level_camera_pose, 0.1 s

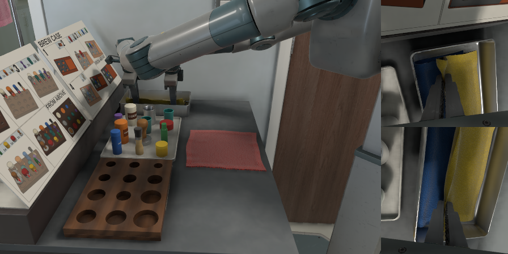R -65 520 1249, 2 94 34, 5 -34 94, 5. L -225 520 1259, 2 94 34, 5 -34 94, 5. Base. Camera 571, 1 46 89, 100 -1 0
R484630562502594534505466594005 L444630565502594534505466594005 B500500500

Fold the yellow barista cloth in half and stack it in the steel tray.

R484632562502594534505466594003 L443632564502594534505466594002
